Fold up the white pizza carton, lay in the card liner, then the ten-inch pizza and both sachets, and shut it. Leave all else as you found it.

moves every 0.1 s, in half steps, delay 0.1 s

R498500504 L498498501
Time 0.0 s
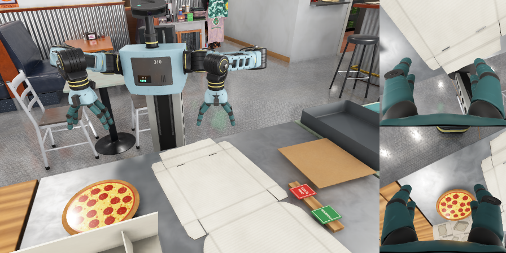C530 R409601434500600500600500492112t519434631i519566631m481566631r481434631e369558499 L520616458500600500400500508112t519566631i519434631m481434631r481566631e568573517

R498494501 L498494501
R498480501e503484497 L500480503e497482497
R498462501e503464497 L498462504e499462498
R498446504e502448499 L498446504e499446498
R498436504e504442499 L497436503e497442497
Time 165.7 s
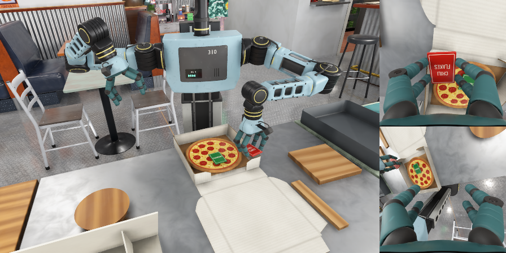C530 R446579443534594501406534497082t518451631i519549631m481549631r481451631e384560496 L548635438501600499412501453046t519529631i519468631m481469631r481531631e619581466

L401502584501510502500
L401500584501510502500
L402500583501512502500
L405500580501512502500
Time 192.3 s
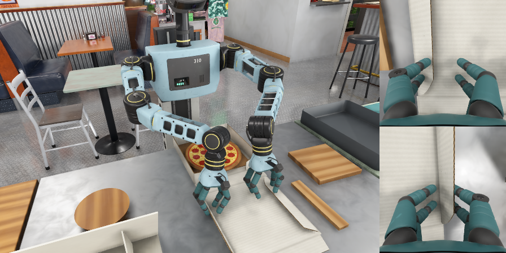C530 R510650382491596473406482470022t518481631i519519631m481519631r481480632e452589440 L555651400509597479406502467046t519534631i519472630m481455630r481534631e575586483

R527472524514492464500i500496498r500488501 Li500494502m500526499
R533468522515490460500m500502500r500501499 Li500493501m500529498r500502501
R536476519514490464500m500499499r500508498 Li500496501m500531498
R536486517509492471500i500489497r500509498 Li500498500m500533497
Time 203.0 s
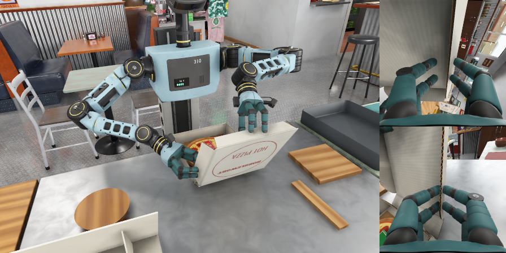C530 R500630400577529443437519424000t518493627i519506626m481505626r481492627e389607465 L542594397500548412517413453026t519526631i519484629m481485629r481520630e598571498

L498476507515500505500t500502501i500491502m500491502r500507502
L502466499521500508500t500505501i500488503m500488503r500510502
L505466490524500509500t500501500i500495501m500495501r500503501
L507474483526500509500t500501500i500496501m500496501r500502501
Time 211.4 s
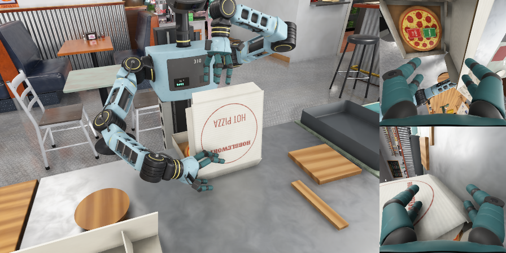C530 R513638409580544540462590478087t518448631i519551631m481552632r481449631e421609447 L519570451490595472533477409080t519549631i519452631m481452631r481548631e588547497

L455530603508500493500
L455556588508500493500
L455584566509500495500
L457600548509498495500
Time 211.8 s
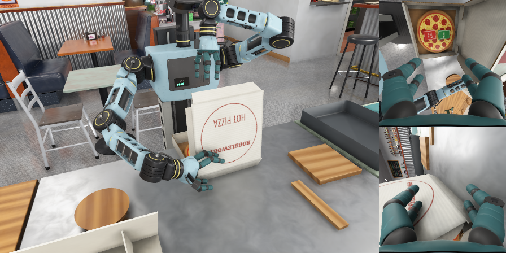C530 R513638409580544540462590478087t518448631i519551631m481552632r481449631e421609447 L511574469494597475533478408080t519549631i519452631m481452631r481549631e586544497

L459610538507498496500
L460612533507498496500
Rr500499501 L463612530507500496500
L464614529507500496500
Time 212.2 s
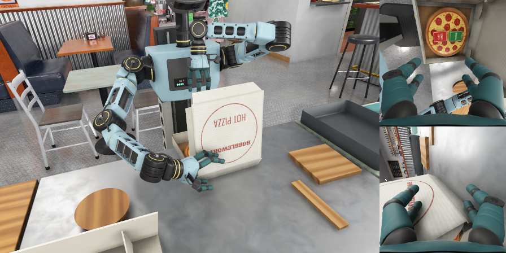C530 R513638409580544540462590478087t518448631i519551631m481552632r481449631e421609447 L504593476498598479534481408080t519549631i519452631m481452631r481549631e581547492

L471616525506500495500
L479618521505498496500
L488618513505498496500
L494620508506498498500
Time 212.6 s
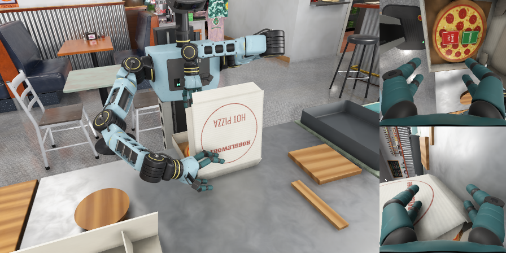C530 R513638409580544540462590478087t518448631i519551631m481552632r481448632e421609447 L499613479501598483534483407080t519549631i519452631m481452631r481549631e574553486

Rr500500499 L500610506506500495500
L501588504506500495500
L501574502
Rr500501500 L503576500
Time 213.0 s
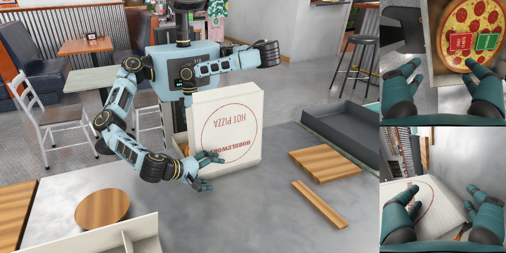C530 R513638409580544540462590478087t518448631i519551631m481552632r481448631e421609447 L498632480505599487534486407080t519549631i519452631m481452631r481549631e569561481

R499494508494498500500 L505568496
R496490517488496495500 L505546490500500500500
R494486524481496493500 L506522489
R491484529478496493500 L505506493
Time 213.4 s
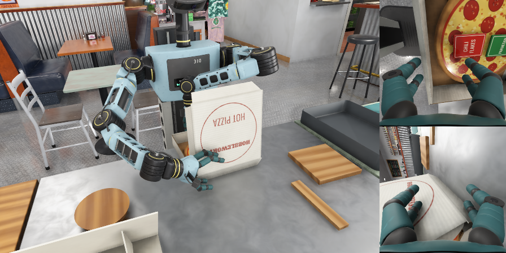C530 R513637409580545540462589475087t518448631i519551631m481552632r481449631e420609447 L498644479505599488534487407080t519549631i519452631m481452631r481549631e568566480

R491484529479494494500
R493488528482494495500r500499500
R494490524485496495500
R496492522485496495500r500498499
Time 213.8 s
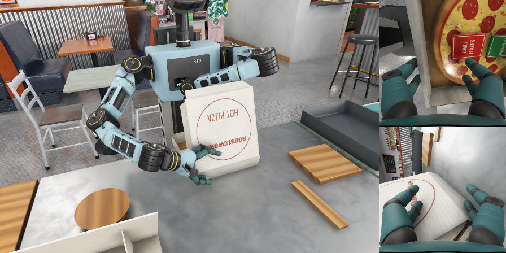C530 R511635414581546536467587463087t518448631i519551631m481552631r481450631e414609449 L499645478505599488534487407082t519549631i519451631m481451631r481549631e568567480

R494494521488496495500 Lm500501501
R494494521489498496500 Li500502500m500502501
R496496517r500498500e486494505
Li500503500
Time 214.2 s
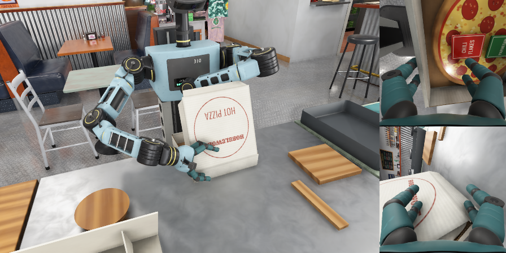C530 R510634417582547533469585456087t518448631i519551631m481552631r481450631e410609451 L499645478505599488534487407083t519549631i519450631m481450631r481549631e568567480

R501502507r500496500 Lm500504500
R503504503500496500500 Li500505500
R506504500 L500476503m500505500
R507504496r500496500 L498434510
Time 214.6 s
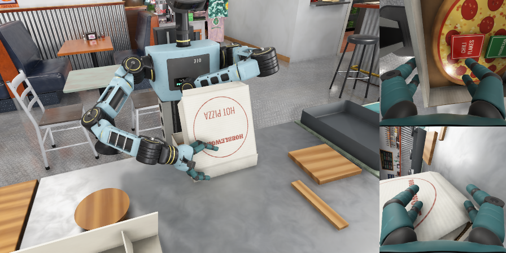C530 R510634417582547533470584456087t518448631i519551631m481552631r481450631e409609451 L499645478505599488534487407083t519549631i519449631m481449631r481549631e568566480

R506502495498498501500 L500396516i500505501m500506501
L506376519i500504501e521442521
L512370519i500500501m500499500e524438527
L514370519i500498500
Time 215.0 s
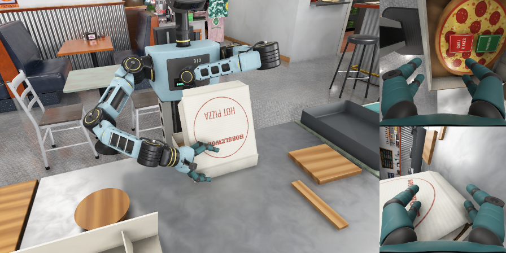C530 R511634416581547535470584455087t518448631i519551631m481552631r481446631e411609450 L499630480505599487534486407079t519549631i519454631m481454632r481549631e570560482

L514370519
Rr500501500 L516370518
L516368518i500499500
L517368520
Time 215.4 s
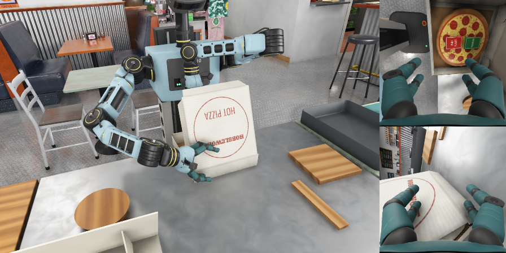C530 R511634416581547534470584455087t518448631i519551631m481552631r481446631e411609450 L501608483505599487534486407080t519549631i519452631m481452631r481549631e574550487

R500498506494498500500r500502500 L514382519
R498498513485496498500 L512406516
R497498518478492496500 L508436512
R496500520472490495500r500502500 L504466507
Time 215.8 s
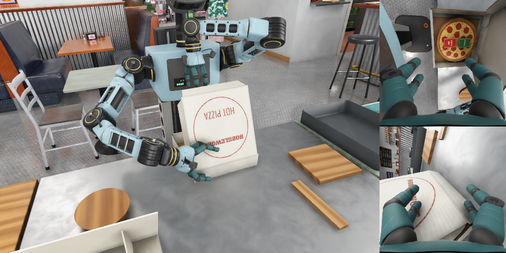C530 R511634416581548534471583452087t518448631i519551631m481552631r481447631e410609451 L503587485505599487534486407081t519549631i519452631m481452631r481549631e576543492

R496500520472490495500 L503486503
R496502520472492495500
R494502521471494494500
R494502521468496491500r500502500
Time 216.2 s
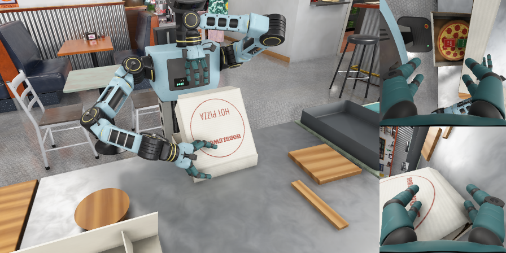C530 R510635419581551530476575438087t518448631i519551631m481552631r481448631e407609452 L504583486505599488534487407081t519549631i519452631m481452631r481549631e576541493

R494502521470498490500 L500516503
R495502518470498490500r500502501 L499544498497500500500
R495504518472498490500 L498570494496500498500
R495504515474498491500 L498584491493500498500
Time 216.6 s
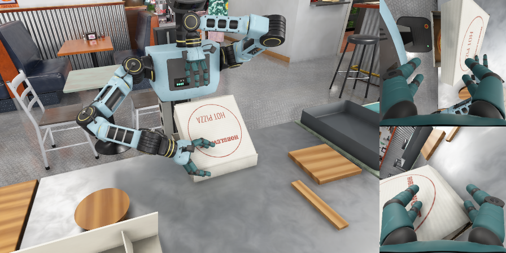C530 R509635422583551522481563425087t518448631i519551631m481552631r481449631e401609456 L504586485505599487534486407081t519549631i519452631m481452631r481549631e576542493

R498504513479498492500 L498588491493500498500
L498588491493500498500
Rm500499500 L498578494494500500500
R500500503497500500500r500499500 L499562496494500500500
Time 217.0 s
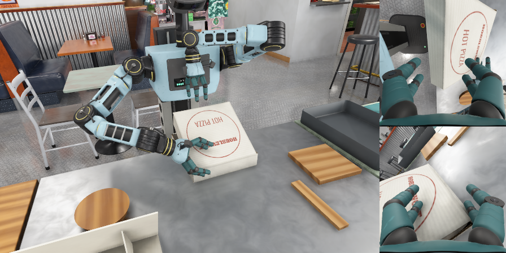C530 R508636424586549516484554417087t518448631i519551631m481552631r481450632e398609458 L503601483507598484534483408081t519549631i519452631m481452631r481549631e575546489

L499540498494500500500
Rr500499499 L500520500
hold
hold
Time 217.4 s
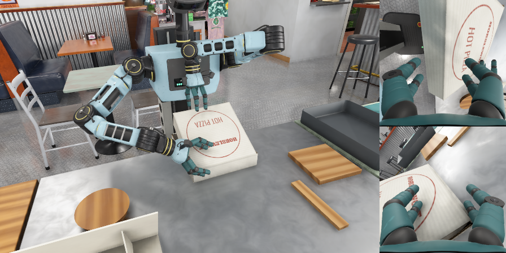C530 R508636424586549515484553417087t518448631i519551631m481552631r481449631e398609459 L503610482508598481534480408081t519549631i519452631m481452631r481549631e574549488

hold
R498500504500500500500r500499500 L498530513503502500500
R497500505 L494556521504502502500
R495500507500502500500 L496564514504502502500
